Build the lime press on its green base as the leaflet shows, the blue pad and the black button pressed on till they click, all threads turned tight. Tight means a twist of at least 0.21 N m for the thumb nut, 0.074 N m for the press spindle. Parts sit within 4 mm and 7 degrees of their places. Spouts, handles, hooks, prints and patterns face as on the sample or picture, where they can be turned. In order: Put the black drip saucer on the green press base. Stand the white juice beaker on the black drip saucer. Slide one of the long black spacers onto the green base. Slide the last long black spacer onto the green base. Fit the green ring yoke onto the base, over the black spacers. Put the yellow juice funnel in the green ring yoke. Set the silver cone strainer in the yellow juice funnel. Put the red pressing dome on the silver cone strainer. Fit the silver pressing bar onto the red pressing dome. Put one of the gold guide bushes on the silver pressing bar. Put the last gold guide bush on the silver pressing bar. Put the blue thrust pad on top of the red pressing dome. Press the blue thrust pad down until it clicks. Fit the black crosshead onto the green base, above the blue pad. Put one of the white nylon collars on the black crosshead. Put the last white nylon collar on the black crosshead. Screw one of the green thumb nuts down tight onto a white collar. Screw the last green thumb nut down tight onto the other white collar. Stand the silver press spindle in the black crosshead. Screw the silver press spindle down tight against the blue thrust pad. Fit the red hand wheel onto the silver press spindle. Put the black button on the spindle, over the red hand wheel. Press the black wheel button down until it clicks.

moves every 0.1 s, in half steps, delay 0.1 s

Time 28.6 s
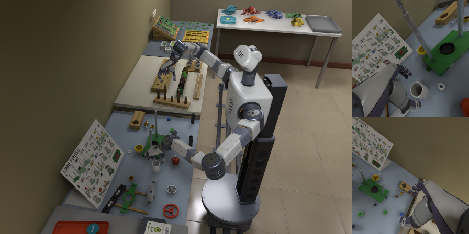C538 R494729641515598486402516508069t515505624i523588625m507589625r490540566l479539559e546712711 L478809541501600501595500469073t515497625i524409625m506410625r490460566l479461559e550742468

R542514602505470505500
R544528596507468509500
R547540593506468513500
R547552589508468515500
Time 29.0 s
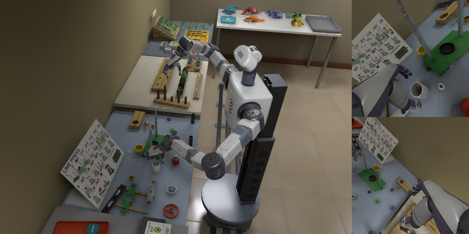C538 R503733662512599493401511487069t515505624i523588625m507589625r490540566l479539559e569718722 L478809541501600501595500469073t515497625i524409625m506410625r490460566l479461559e550742468

R546558582508470515500
R540556567506474515500
R530546550502478512500
R517526526501488506500
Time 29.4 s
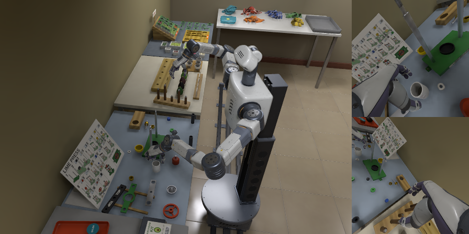C538 R511743677503600499405503470069t515505624i523588625m507589625r490540566l479539559e598723726 L478809541501600501595500469073t515497625i524409625m506410625r490460566l479461559e550742468

R505508509502496502500
hold
R498500500
L500502500t500496500i500505500m500505500
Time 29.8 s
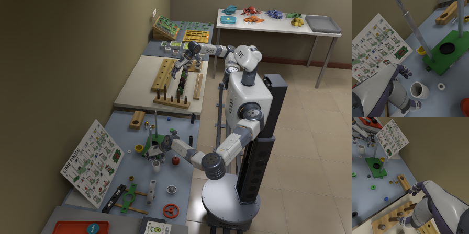C538 R513747681500600500407500464069t515505624i523588625m507589625r490540566l479539559e605724726 L478809541501600501595500469073t515497625i524409625m506410625r490460566l479461559e550742468

L500518500
L498536500i500505500m500505500
L498540500t500496500i500505500m500505500
L500534502500500502500i500505500m500505500
